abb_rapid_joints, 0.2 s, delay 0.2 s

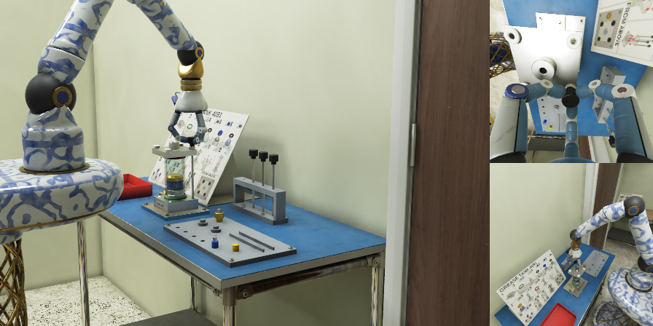R joints -13 25 3 109 -2 46 43, 477 114 191, 0 -1 -100, 90 -43 0, 19, tips 0 -18 131, 14 8 131, -15 10 132. Torso joints 582. Base. Camera -327 -1491 472, 51 84 -19, 85 -52 0
MoveAbsJ [-13.4,24.8,2.6,109.1,-2.1,46.4,42.7], vmax, fine, tool0;
g_MoveTo 18.7;
Set_thumb [0.0,-17.7,131.3];
Set_index [14.0,7.8,131.4];
Set_middle [-15.4,10.0,132.2];
Set_torso [581.8];
Set_base [0.0,0.0,0.0];

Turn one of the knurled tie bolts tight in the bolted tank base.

MoveAbsJ [-23.3,25.1,-9.4,109.1,4.8,46.6,89.8], vmax, fine, tool0;
g_MoveTo 4.1;
Set_thumb [0.0,-2.7,120.9];
Set_index [-7.4,-3.9,111.8];
Set_middle [8.6,-4.1,110.2];
Set_base [-0.1,0.1,0.0];
